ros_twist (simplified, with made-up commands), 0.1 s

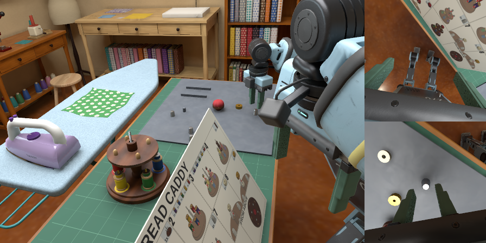R 55 -551 57, 0 0 -100, -11 99 0, 36. L 362 53 299, 0 0 -100, 0 -100 0, 110. Base. Camera 618 301 592, -25 -82 -52, -94 33 -7

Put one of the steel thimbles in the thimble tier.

right_twist: {linear: {x: -0.001, y: -0.003, z: -0.080}, angular: {x: 0.00, y: 0.00, z: 0.00}}
right_gripper: {position: 0.036}
left_twist: {linear: {x: 0.000, y: 0.000, z: 0.000}, angular: {x: 0.00, y: 0.00, z: 0.00}}
left_gripper: {position: 0.110}
cmd_vel: {linear: {x: 0.000, y: 0.000}, angular: {z: 0.00}}
